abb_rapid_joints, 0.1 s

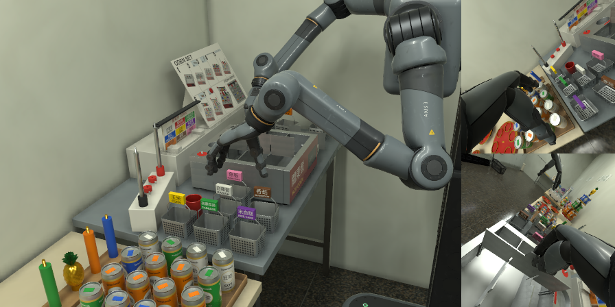R joints 82 49 -114 85 -17 30 85, 527 -19 213, 0 9 -100, -1 100 9, 0, tips 16 40 123, 24 53 125, 6 53 124, -14 42 57. L joints -17 22 25 136 37 -88 -4, 398 428 288, 0 0 -100, -100 0 0, 96, tips 17 13 122, 29 -106 123, 6 -107 125, -18 -107 121. Torso joints 786. Base. Camera 3 1278 741, 40 -82 -40, -91 -42 -5
T_ROB_R: MoveAbsJ [82.4,49.3,-114.1,85.2,-17.2,30.2,84.8], vmax, fine, tool0;
T_ROB_R: g_MoveTo 0.0;
T_ROB_R: Set_thumb [16.3,40.1,122.7];
T_ROB_R: Set_index [24.0,52.9,124.7];
T_ROB_R: Set_middle [5.6,52.9,123.9];
T_ROB_R: Set_ring [-13.5,42.3,56.6];
T_ROB_L: MoveAbsJ [-17.2,21.8,25.4,136.0,36.6,-87.9,-4.2], vmax, fine, tool0;
T_ROB_L: g_MoveTo 96.0;
T_ROB_L: Set_thumb [16.9,12.7,121.9];
T_ROB_L: Set_index [29.1,-106.1,123.4];
T_ROB_L: Set_middle [5.6,-107.0,124.6];
T_ROB_L: Set_ring [-18.0,-107.0,121.0];
Set_torso [786.0];
Set_base [0.0,0.0,0.0];

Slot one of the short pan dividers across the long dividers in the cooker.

T_ROB_R: MoveAbsJ [82.0,49.1,-114.0,85.0,-17.2,30.1,84.5], vmax, fine, tool0;
T_ROB_R: Set_thumb [21.5,68.8,108.5];
T_ROB_R: Set_index [23.0,36.0,116.8];
T_ROB_R: Set_middle [5.6,39.7,116.5];
T_ROB_R: Set_ring [-13.3,41.5,57.0];
T_ROB_L: MoveAbsJ [-17.3,21.8,25.4,136.1,36.6,-87.9,-4.2], vmax, fine, tool0;
T_ROB_L: Set_thumb [16.8,12.6,122.0];
T_ROB_L: Set_index [29.1,-105.9,123.5];
T_ROB_L: Set_middle [5.6,-106.9,124.6];
Set_base [-0.2,0.0,0.0];
